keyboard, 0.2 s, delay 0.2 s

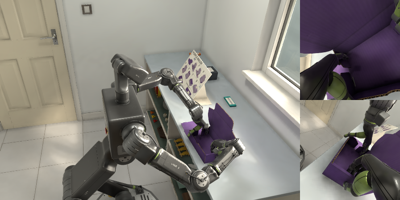R 383 1100 1063, -5 99 12, -31 -13 94, 23, tips 15 28 124, 21 66 125, 4 66 125, -12 65 121, -28 65 109. L 307 1112 1243, -30 95 2, -84 -26 -48, 96, tips 15 23 117, 25 -117 118, 4 -117 119, -12 -117 116, -28 -112 96. Base. Camera 1905, 1 56 83, 100 -1 0

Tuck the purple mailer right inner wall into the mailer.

R> f3 s2 k2 l1 x22 thumb 0 4 -1 index 0 -3 -1 middle 1 -3 -1 ring 0 -2 0 little 1 -2 0
